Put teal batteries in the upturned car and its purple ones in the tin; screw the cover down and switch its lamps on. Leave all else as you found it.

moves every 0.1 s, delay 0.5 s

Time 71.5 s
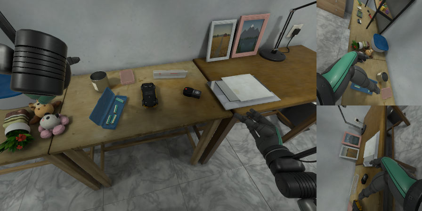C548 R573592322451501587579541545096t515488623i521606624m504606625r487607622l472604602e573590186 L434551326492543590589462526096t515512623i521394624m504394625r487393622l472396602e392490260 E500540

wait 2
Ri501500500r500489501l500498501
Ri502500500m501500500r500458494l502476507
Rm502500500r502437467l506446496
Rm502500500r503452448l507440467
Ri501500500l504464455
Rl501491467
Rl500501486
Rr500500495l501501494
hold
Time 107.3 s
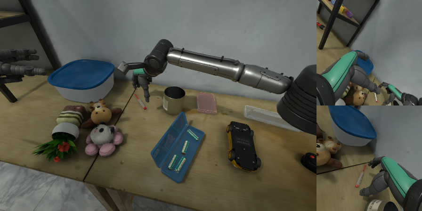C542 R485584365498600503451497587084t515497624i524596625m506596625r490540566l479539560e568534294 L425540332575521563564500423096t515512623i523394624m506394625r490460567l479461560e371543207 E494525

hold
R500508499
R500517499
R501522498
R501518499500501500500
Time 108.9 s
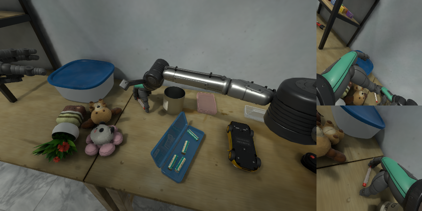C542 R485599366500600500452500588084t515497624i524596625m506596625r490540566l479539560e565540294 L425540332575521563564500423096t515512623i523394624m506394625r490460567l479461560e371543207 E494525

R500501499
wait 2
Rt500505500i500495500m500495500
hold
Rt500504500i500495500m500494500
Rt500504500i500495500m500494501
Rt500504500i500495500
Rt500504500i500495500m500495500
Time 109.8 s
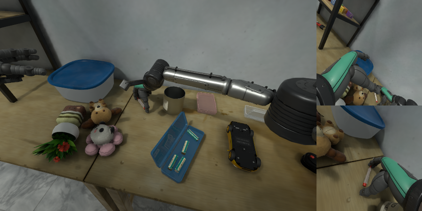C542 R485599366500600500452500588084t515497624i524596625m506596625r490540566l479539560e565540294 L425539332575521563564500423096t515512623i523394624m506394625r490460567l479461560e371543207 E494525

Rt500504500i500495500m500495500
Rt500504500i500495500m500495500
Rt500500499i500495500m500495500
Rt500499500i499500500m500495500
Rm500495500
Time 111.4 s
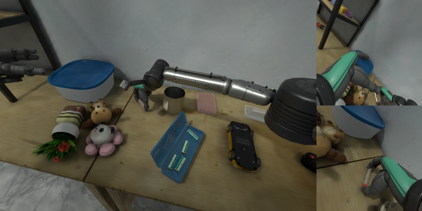C542 R485599366500600500452500588062t515506624i524583625m506583625r490540564l479539558e565540294 L425539332575521563564500423096t515512623i523394624m506394625r490460567l479461560e371543207 E494525

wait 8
R500494500
R500488500
R500482501
R500482500
R500482500
R500484500
R500489500
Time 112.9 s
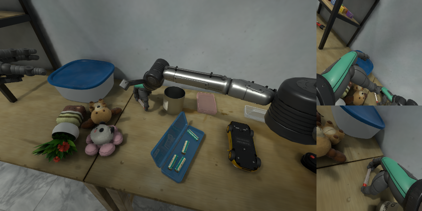C542 R485598365500600500452500588062t515506624i524583625m506584625r490541560l479540555e565540294 L425539332575521563564500423096t515512623i523394624m506394625r490460567l479461560e371543207 E494525

hold
hold
hold
R501483498497503499500
R503466496495506498500e496480501
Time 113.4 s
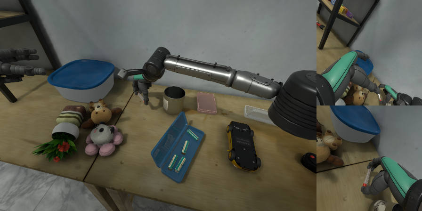C542 R485589366500600500452500588062t515506624i524583625m506584625r490541560l479540555e566536294 L425539332575521563564500423096t515512623i523394624m506394625r490460567l479461560e371543207 E494525

R503454494495508498500e496474500
R503456493494508497500e492476500
R502457491493509497500e489477500
R502459490491510497500
R500465484488514498500
R498471479485517499500
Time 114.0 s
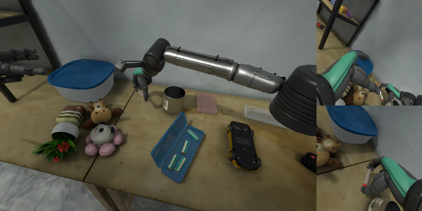C542 R485583365501600496455504589062t515506624i524583625m506584625r490541560l479540555e565533294 L425539332575521563564500423096t515512623i523394624m506394625r490460567l479461560e371543207 E494525

R495478475484519499500
R495483475484519499500
R495486474483520500500
R495486474483520500500
R496486474483519500500
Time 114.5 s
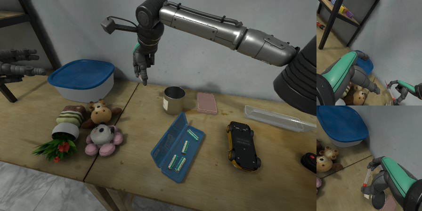C542 R487562359503598482472518594062t515506624i524583625m506584625r490541560l479540555e561522294 L425540332575521563564500423096t515512623i523394624m506394625r490460567l479461560e371543207 E494525

R496487474483519500500e492494498
R500489478483519502500e499497499
R503491481483518505500e508502500
R508494486484517508500
R510496488485516509500
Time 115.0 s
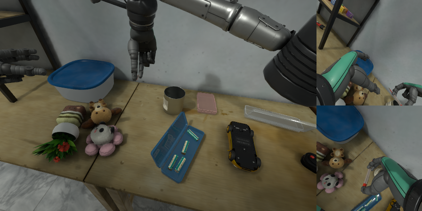C542 R484553345492589456504544589062t515506624i524583625m506584625r490541560l479540555e554517294 L425540332575521563564500423096t515512623i523394624m506394625r490460567l479461560e371543207 E494525

R511498491485515510500
R511499492486514510500
R512500493486514511500
R513500493486514512500
R514500493486514512500
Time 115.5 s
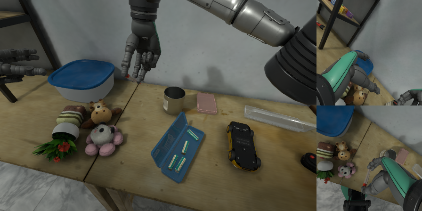C542 R483547334470573438526568568062t515506624i524583625m506584625r490541560l479540555e555517294 L425540332575521563564500423096t515512623i523394624m506394625r490460567l479461560e372543207 E494525

R514500493487514512500
R514501493487514512500
R513501493487514512500
R513501493487514512500
R513500493487514512500e531516485
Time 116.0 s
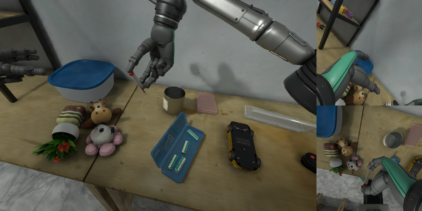C542 R487546330442549435526587543062t515506624i524583625m506584625r490541560l479540555e569525294 L425540332575521563564500423096t515512623i523394624m506394625r490460567l479461560e371543207 E494525

R513501493487513512500e530515483
R512500493488512511500
R508501495492508507500
hold
hold
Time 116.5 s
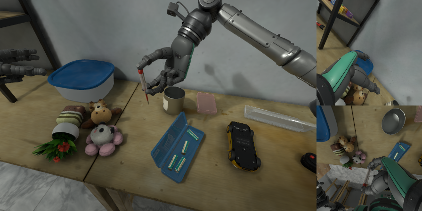C542 R493545327419521445513598517062t515506624i524583625m506584625r490541560l479540555e585535289 L425540332575521563564500423096t515512623i523394624m506394625r490460567l479461560e371543207 E494525

hold
R500499500500500500500t501505501i499497500m500497500r500501500l500500499 B499498498
B496491491
B491482480
B486472469
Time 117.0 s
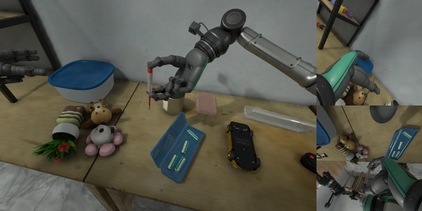C542 R497545325409500458500600500062t515506624i524583625m506584625r490541560l479540555e595541282 L425540332575521563564500423096t515512623i523394624m506394625r490460567l479461560e371543207 E494525

B481464460
B477457453
B474452447
B473450444
B473449443
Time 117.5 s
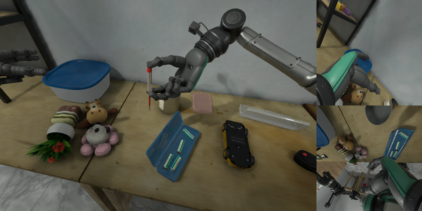C542 R497545325409500458501600499062t515506625i523583625m506583626r490542560l479540554e596541282 L425540332575521563564500423096t515512623i523394624m506394625r490460567l479461560e373543206 E494525

B473450444
B475453448
B478459454
B482466462
Rt499506499m501497499 B487474471
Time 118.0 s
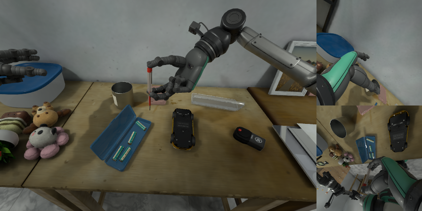C542 R497545325409500458500600500062t515506625i523583625m506583626r490542560l479540554e595541282 L425540332575521563564500423096t515512623i523394624m506394625r490460567l479461560e371543207 E494525

R497500500 B492483482
hold
hold
hold
hold
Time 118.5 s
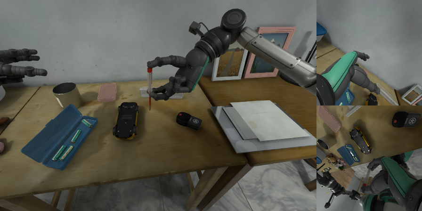C542 R497545325409500458500600500062t515506625i523583625m506583626r490542560l479540554e594541282 L425540332575521563564500423096t515512623i523394624m506394625r490460567l479461560e371543207 E494525

hold
hold
hold
hold
hold
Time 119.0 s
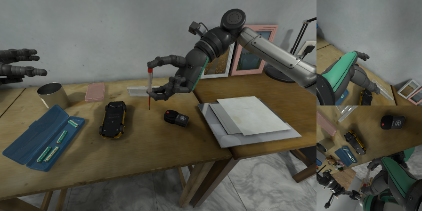C542 R497545325409500458500600500062t514506624i523583625m507583625r490542560l479540554e596541282 L425540332575521563564500423096t515512623i523394624m506394625r490460567l479461560e372543207 E494525

hold
Rt501506501i500497500m500497500
Le501505501
Le502511501
Le503516502
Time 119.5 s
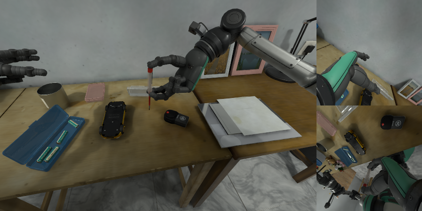C542 R497545325409500458500600500062t514506624i523583625m507583625r490542560l479540554e595541282 L425540332575521563564500423096t515512623i523394624m506394625r490460567l479461560e371543207 E494525

L499500499e504520501
Le506524503
Le507527504
Le509529506
L500500500e512532507
Li500502501e514533508
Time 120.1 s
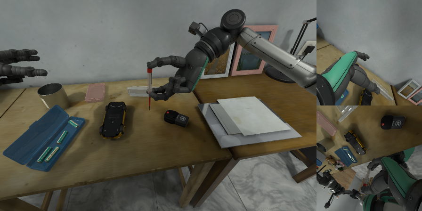C542 R497545325409500458500600500062t515506625i524583626m507583625r490542560l479540554e595541282 L425540332575521563564500423096t515512623i523394624m506394625r490460567l479461560e372547207 E494525

L509501501500505499500t500494501i500509501m500506500e509520509
L522503503501514498500t500489501i500514501m500512500e498497509
L532504505501520497500t500489501i500512500m500512500e489476511
L533504505501521496500t500488500i501510500m500512500e489473514
L532504505501521496500t500488500i500511500m500512500e497491520
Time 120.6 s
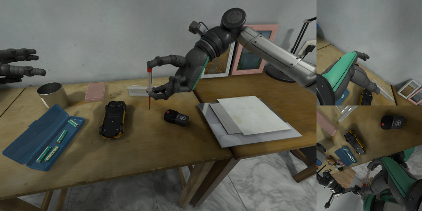C542 R497544325409500458500600500062t515506625i524583626m507583625r490542560l479540554e595541282 L425540332575521563564500423096t515512623i523394624m506394625r490460567l479461560e376560209 E494525

L532504505501521496500t500488500i500511500m500512500
L534505505501521496500t500488500i500511500m500512500
L536505505501522496500t500489500i500512500m500512500
L537505505501522496500t500490500i500512500m500512500
L537505504502522496500t500491500i500506500m500505500
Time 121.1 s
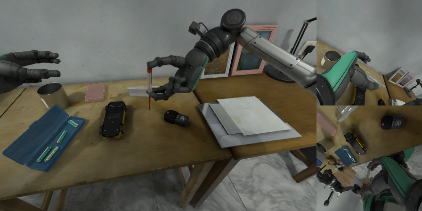C542 R497545325409500458500600500062t515506625i524583626m507583625r490542560l479540554e595541282 L437541333588517543544499410074t515499624i524411626m506408625r490460567l479461560e375559215 E494525

L535504502501519497500t500492500i500503500m500505500
L532504499501515497500t500497500i500501500
L527503497500511498500i500502500m500501500
L524504495500508498500t500495499i500504499m500503499r500499498l500499499
L522503495500506498500t500498500i500500499m500501500r500499500l500499500
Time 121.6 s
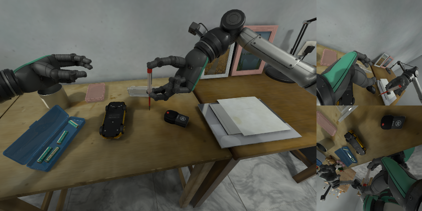C542 R497545325409500458500600500062t515506625i524583626m507583625r490542560l479540554e595541282 L455544334599510508508498400036t515481624i524430626m506428625r490460567l479461560e385572231 E494525

L523504494499506498500i500499500
L523503494499506498500
L523503493499506498500
L523503493500506498500
L522503494500506498500
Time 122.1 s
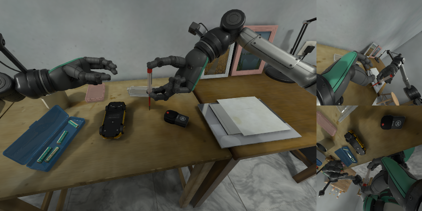C542 R497545325409500458500600500062t515506625i524583626m507583625r490542560l479540554e595541282 L470545332598505482482500402024t515473624i524435625m506433625r490460566l479461559e395578243 E494525

L517503495500505498500e506502506
L508501498e501500503
Le499499501
hold
L500499499
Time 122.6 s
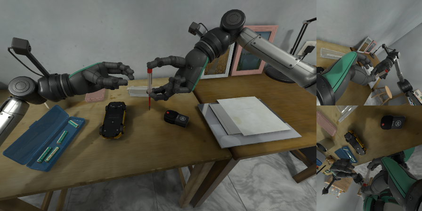C542 R497545325409500458500600500062t515506625i524583626m507583625r490542560l479540554e595541282 L482547329596502472472500404024t515472624i524434625m506433625r490459566l479460560e400581246 E494525

L501500499
L506501496500500501500
L510501494
L513501492500500501500
L513501493500500501500
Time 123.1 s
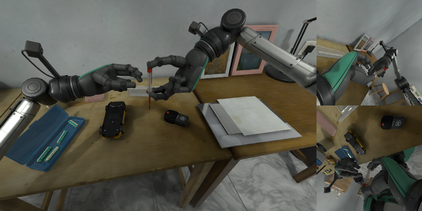C542 R497545325409500458500600500062t515506625i524583626m507583625r490542560l479540554e595541282 L486548327595500468468500405024t515472624i524434625m506433625r490459566l479460560e402582248 E494525

L511501495
L510500497
L509500497
L508499497
L505500498
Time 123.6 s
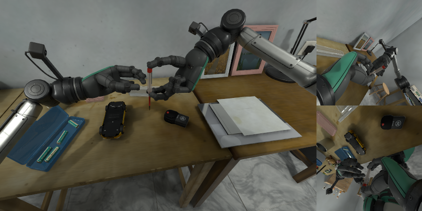C542 R497545325409500458500600500062t515506625i524583626m507583625r490542560l479540554e595541282 L489548325595501468468500405024t515472624i524434625m506433625r490459566l479460560e402582247 E494525

hold
hold
Lt500499500i500501500m500501500
Lt500495500i500505500m500505500
Lt500495500i500505500
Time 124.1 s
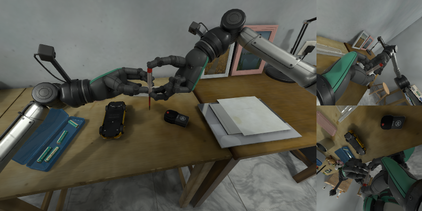C542 R497545325409500458500600500062t515506625i524583626m507583625r490542560l479540554e595541282 L494548323595501468468500405024t515472624i524434625m506433625r490459566l479460560e403583248 E494525

Lt500495500i500505500m500505500
Lt500495500i500505500m500505500
Lt500496500i500505500m500505500
Lt500495500i500502500m500506500
L500499499t500497499i500502499m500502499
Lt500493497i499504498m500503497r500500498l500500498
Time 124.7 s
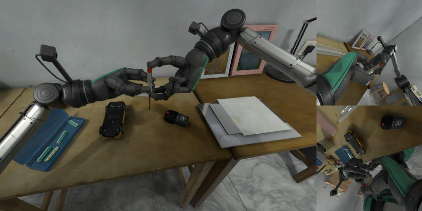C542 R497545325409500458500600500062t515506625i524583626m507583625r490542560l479540554e595541282 L495548323595501468468500405015t515468624i524438626m506438625r490459566l479460560e403583248 E494525

Lt501489496i499506498m500505497r500500497
Lt501490497r500500497l501500497
Lt501491497r500500497
Lr500500497l501500498
Lr500500497l500500498
hold
